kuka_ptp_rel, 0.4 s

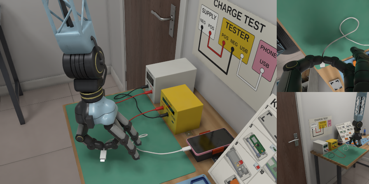R joints -3 33 -4 139 -66 8 83, 504 -52 75, 9 -16 -98, 94 -31 14, 0, tips 0 -13 158, 30 95 176, 0 8 161, -30 96 176. Torso joints 563. Camera 480 -601 692, 18 78 -60, 97 -22 0

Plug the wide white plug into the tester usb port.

PTP_REL {A1 -10.87, A2 1.20, A3 -14.06, A4 1.39, A5 -8.39, A6 -9.99, A7 -5.82}
SET_ring({ring_x 0.0, ring_y -1.0, ring_z 0.3})
